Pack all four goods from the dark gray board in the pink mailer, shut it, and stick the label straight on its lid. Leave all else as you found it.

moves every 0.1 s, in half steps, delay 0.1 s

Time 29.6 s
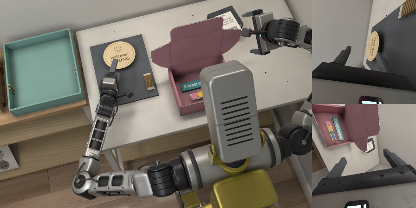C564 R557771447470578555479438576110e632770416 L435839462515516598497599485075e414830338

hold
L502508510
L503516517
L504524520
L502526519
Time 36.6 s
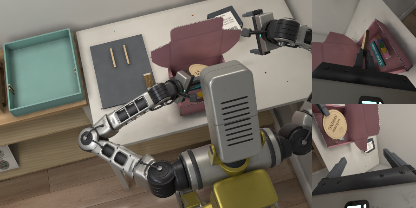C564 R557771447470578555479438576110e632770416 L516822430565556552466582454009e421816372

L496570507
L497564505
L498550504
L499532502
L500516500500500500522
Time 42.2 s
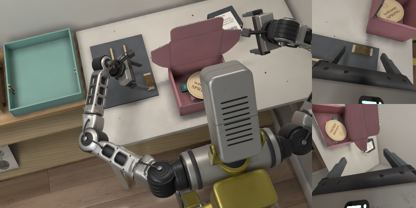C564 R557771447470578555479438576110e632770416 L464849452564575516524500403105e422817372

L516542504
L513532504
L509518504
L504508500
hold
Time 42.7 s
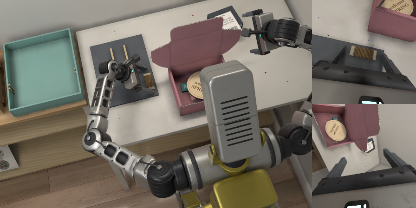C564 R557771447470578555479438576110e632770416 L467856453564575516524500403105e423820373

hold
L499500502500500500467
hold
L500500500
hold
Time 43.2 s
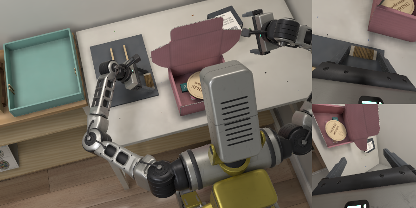C564 R557771447470578555479438576110e632770416 L467856453564575516524500403078e423820373

hold
hold
L500490500
L502476496
L507456486
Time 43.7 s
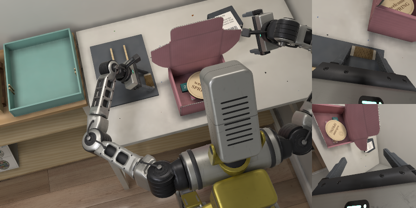C564 R557771447470578555479438576110e632770416 L467854453564575516524500403075e423820373

L515440470498500499500
L530430448
L547430432496502498500
L567436433
L586444444496500500500
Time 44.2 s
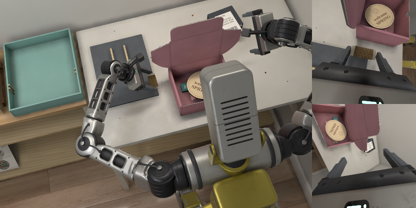C564 R557771447470578555479438576110e632770416 L475838441564575514524498403075e417814366

L603458464496500500500
L613474485496502498500
L617490507496502498500
L616500522496500498500
L611510533496500498500
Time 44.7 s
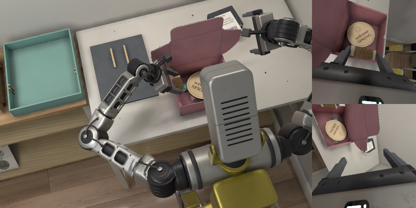C564 R557771447470578555479438576110e632770416 L504830436564576512523495403075e426813380

L599514538
L572512531498500499500
L544510520
L520506510
hold
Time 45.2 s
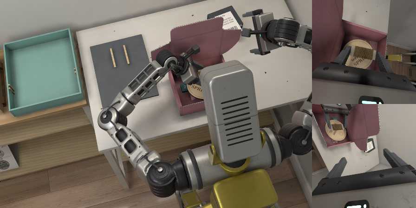C564 R557771447470578555479438576110e632770416 L524833443565576510523493403075e438814391

hold
hold
L499512502
L499526502
L498548504
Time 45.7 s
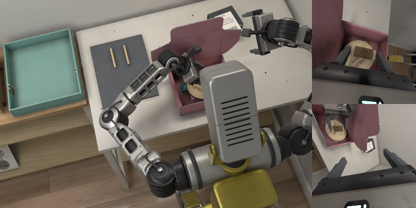C564 R557771447470578555479438576110e632770416 L525836443565575510523493403075e438815391

L498564504
L499562502
L499550502
L499532502
L500518500500500500511
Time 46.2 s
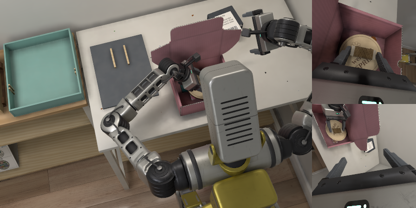C564 R557771447470578555479438576110e632770416 L524850444565575510523493403075e439822388

hold
hold
hold
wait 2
L498488499
L496474500
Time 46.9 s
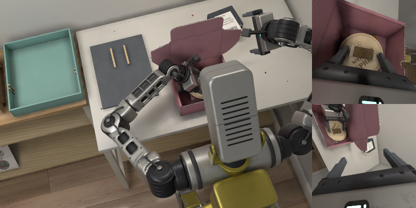C564 R557771447470578555479438576110e632770416 L524849444565575510523493403086e438822388

L483450498
L467432495
L449422490
L442424487
L452442489
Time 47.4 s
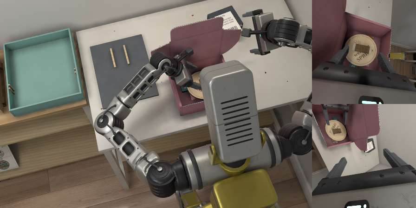C564 R557771447470578555479438576110e632770416 L513830442565575511523494403086e432814386

L468464493e479478488
L484484496
hold
hold
hold
B495500500
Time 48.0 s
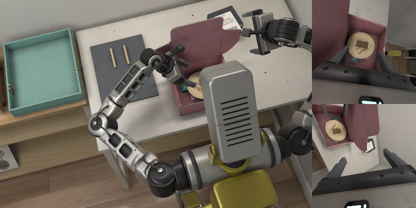C564 R557771447470578555479438576110e632770416 L510827441565575510523493403086e429811384

B483500500
B467500501
B456500501
B452500501
B457500500
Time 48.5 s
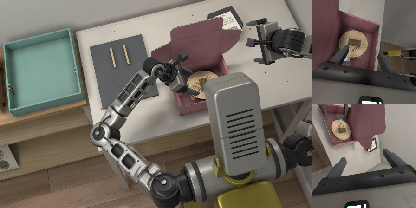C564 R561771433470578555479438576110e636770399 L514827426565575510523493403086e434811367

B470500500
B487500500
hold
hold
hold
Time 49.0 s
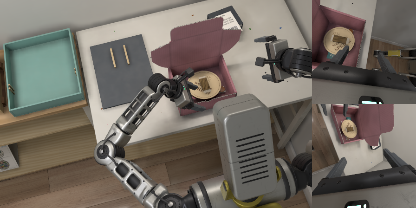C564 R564771423470578555479438576110e638770392 L516827416565575510523493403086e436811360

hold
hold
R496508516496500498495 L488490510503500504497
R491518536492500498477 L471476523505500507486
R485534566486502497500 L446456540507498513500
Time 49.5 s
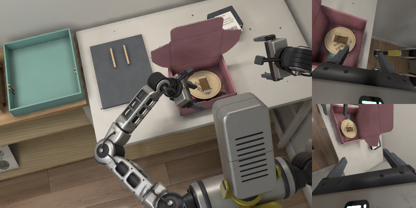C564 R563772425471579554478440577092e637771393 L514826418563576511523495403072e436809360

R480548590480502495482 L427440553511498519488
R476556606477502493500 L414428560513498522500
R476556611477502493482 L409426562515498523489
R476556611478502496500 L410428565514498525500
R475556608478504496483 L413434571513498524488
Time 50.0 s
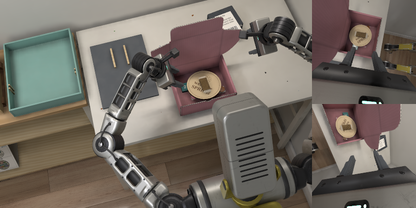C564 R557785451476590537477458588051e622775403 L493808433549585521524510404049e439793364

R478550598480504495500 L424448581513498522500
R480542586483502494500 L433462585514498521497
R488530561488500496500 L451478572512498517500
R493516532495500497500 L469490554507498513500
R498504513 L485498530
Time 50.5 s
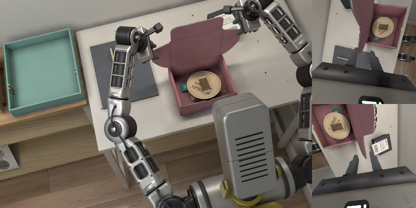C564 R552797473481596521477475594034e601775408 L475797453532589531522525406034e455779371

L496500512
hold
hold
hold
hold
hold
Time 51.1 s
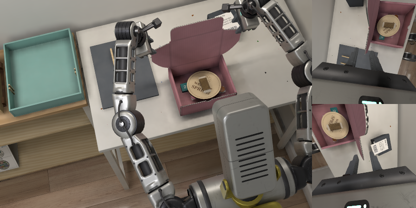C564 R552797473481596522477474594034e600775408 L475797455531590532523526406034e456778372

L499502502
hold
hold
hold
R500510500 L501510498
R499520497 L501524498
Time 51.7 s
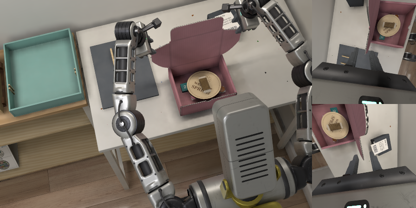C564 R552797473481596522477474594034e601775408 L475798455531590532522526406034e456779372

R499530497 L499540497
R501534494499500502494 L501546494500500500493
R504530487 L503538486
R505522476500500500492 L506524479500500500491
R506514470 L507514472
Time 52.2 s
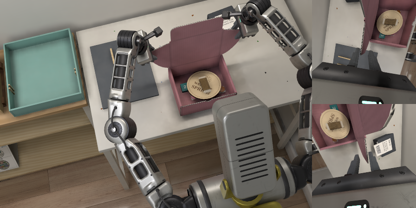C564 R553805470480596522477474594020e608780409 L475807452531590532522526406019e447787369

R507510468500500500496 L506510470500500500496
R506508474 L506506474
R505504480 L504504482
R503502490 L502504492
hold
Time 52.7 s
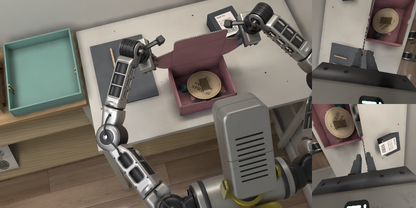C564 R554807464480596522477474594016e615782408 L477809446531590532523526406015e442790366

L500500500
R500500500500500500484 L500500500500500500485
hold
hold
hold
hold
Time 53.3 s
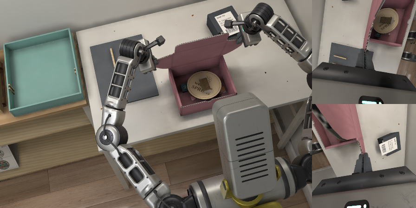C564 R554807464480596522478474594002e614782408 L477809446531590532523526406002e442790366

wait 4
R499500502
hold
hold
hold
R499500497499510502500 L502500496501492498500
R499500493497520505500 L504500491500480496500
R499500488495534506500 L508500484500464491500
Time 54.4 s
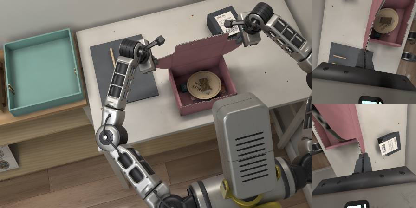C564 R554807464480596522483475595002e615782408 L477809446530589533527525407002e440790364

R499500484493548510500 L512502479497452487500
R496502480492556512500e513496496 L517504479498446486500
R494502481492558512500e509492496 L521504479498442486500
R490502479492558512500 L523502480498442486500
R488502479493558510500 L526502484497442487500
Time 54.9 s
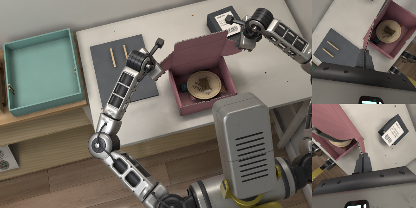C564 R553807459482595525535483592002e618781407 L481810440521586546573517434002e434792359

R486502479493558510500 L528504485499442488500
R484504479495558511500 L530504484501442489500
R481502479496558512500 L533504487501444489500
R481502479496558512500 L534502490502444487500
R478502482496558512500 L535502493504442488500
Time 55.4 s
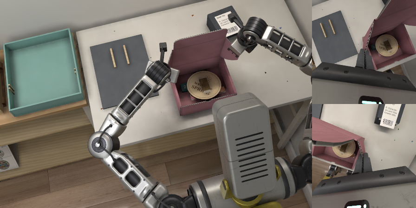C564 R550808454487595529576491565002e617781407 L488811437505585553597509476002e437791362

R477502484499556511500 L534504495505444489500
R479504483503554513500 L533506496507448490500
R482508482506548514500 L532508494511452492500
R488512479513532513500 L524512487516466495500
R496516476520518510500 L516518481522482500500
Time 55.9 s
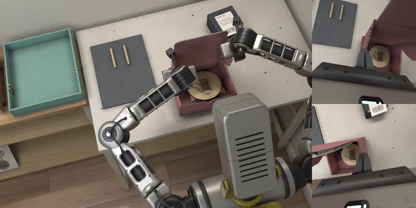C564 R545810449491592539598501520002e615780407 L497813434484579559596499527002e445790368

R502520474523508507500 L511524479525494504500
R506524474525502508500 L506526479524498505500
R506526474526500506500 L506528479525500508500
R505528476526500506500 L505528480525500508500
R504528478526498506500 L504530482525502508500
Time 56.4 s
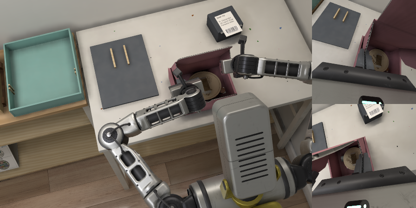C564 R546815443488580559599503517002e624784405 L499819429479563575595497530002e442795366

R506528479524498505500 L503530481525502508500
R508530479525496504500e521516493 L502530483524504510500e494516495
R509528482524494501500e519514494 L498530486521506511500e493504496
R506522487519492498500e513514496 L496522489515506510500e494494495
R504516491513494497500e508510497 L497514492510504507500e496492498
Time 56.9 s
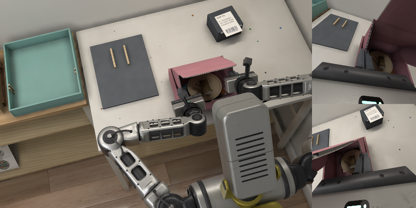C564 R548823438483563575598501521002e629789403 L499827425478543588597498525002e440798364

L499506497504502504500e500494500
R501504498502500501500 L500502500
L500500500
hold
R500500500500500500532
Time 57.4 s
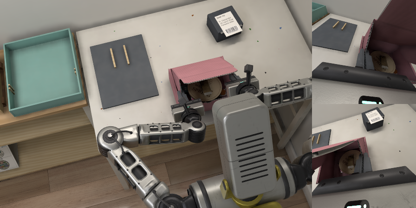C564 R548824437482560578597500523002e630790403 L499828424479539590597500523002e440798364

hold
hold
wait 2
R501498498
R500494496496500500500
R503484486488500496500
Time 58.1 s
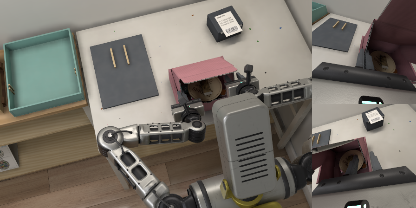C564 R548824436482561577597500523034e630789403 L499828424479539589597500523002e440797364

R510474476483498494500
R525464477480494486500
R543454486479490474500
R554434500486478462500
R554414513491466455504
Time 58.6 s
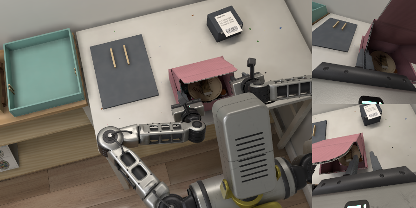C564 R556812432489575565593486533034e634781399 L499828424479539589597500523002e440798364

R536402522497458456500
R509400527500452460503e487452491
R471420523499446470500
R439444514497440483503
R416464507496436494500
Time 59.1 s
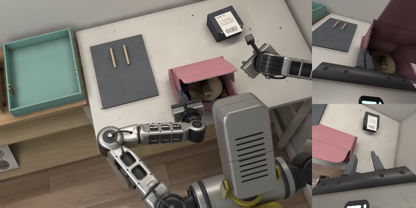C564 R557790437486580558565462566044e630772398 L499828424479539589597500523002e440797364

R405474502494436499503
R403486498493436501500
R404496499494436504500
R411514500493436505500
R419530497493436505500
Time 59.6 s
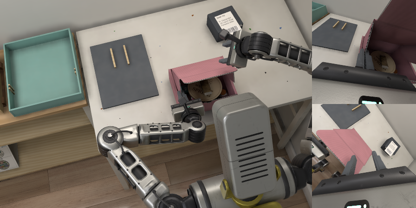C564 R531786438457583536515467593047e616774405 L499828424479539589597500523002e440797364

R435540492495444506500
R453542483496458504500
R478540473496476503500
R495536469499490502500
R505532471
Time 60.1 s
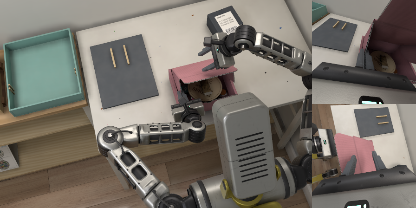C564 R518796433445582512479472594047e612782409 L499828424479539589597500523002e440797364

R506532479
R504536484e517510497
R504540488
R501542494
R500542500
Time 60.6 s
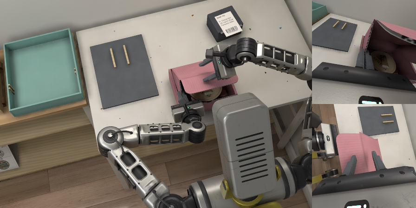C564 R519804429444582513479471593046e616786408 L499829424479539590597500523002e440798364

R499542506495500497500
R497540510491500496500
R496536512491500496500
R497526510493500496500
hold
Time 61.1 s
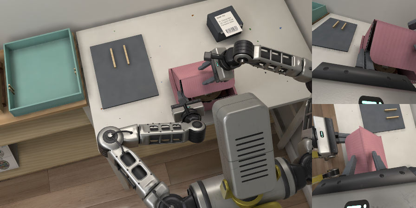C564 R519811430445583508478477595047e615789409 L499829424479540589597500523002e439798364

hold
R500508504
hold
hold
hold
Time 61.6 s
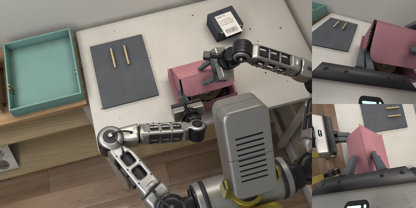C564 R519812431445583507478478595048e615789409 L498829424478540589597500524002e440797364

R502500501503500499500 L501498498503502499522
R502494496506498501500
R503488490510496503500
R503488490510496503500 L502500496
R502490496 L503496486e505480503
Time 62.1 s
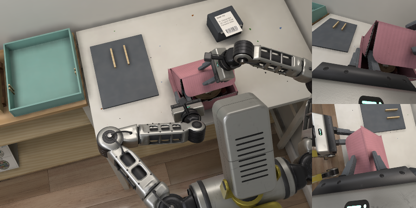C564 R519810429444582510476473593047e616789408 L499828424479539590597500523024e439797364

R502498501 L500490473e503468499
L487486469498502499500e482472482
L468484471495504497508
L443480489488512492500
L425476512482520487509
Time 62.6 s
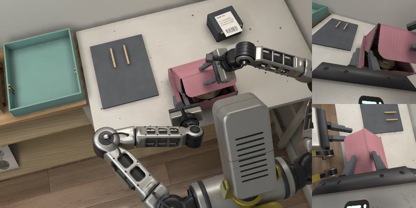C564 R519809429444582511476471593047e617788408 L494825417482542589598499520032e431791355

L423472538478530482500
L435470559475536479510
L461474579472538475500e486480462
L493484590473538473510e513482522
L531498596475536474500e535492569
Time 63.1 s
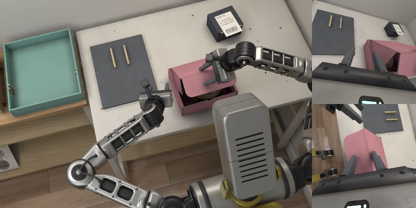C564 R520809429444582511476471593047e617788408 L479818432517561577598482493062e421787338

L558512594474536476510
L578524586474538476500
L588530575474538476510
L588532562475534479500
L584530551478530482500
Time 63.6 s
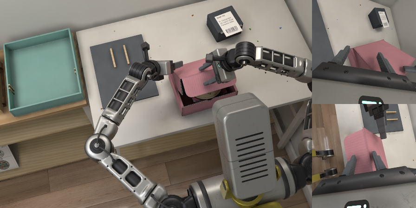C564 R520809429444582511476472593047e617788408 L496822455554568549584455469082e440793364

L566524537483524485500
L546518525487516489500
L523510512494508495500
L509504504
hold
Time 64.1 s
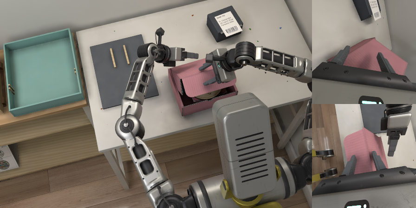C564 R520809429444582511476472593047e617788408 L509826462568567531573443463082e456797375

L500502500500500500500
hold
L504508500497502501500
L510516498495506502500
L514526494492508503500
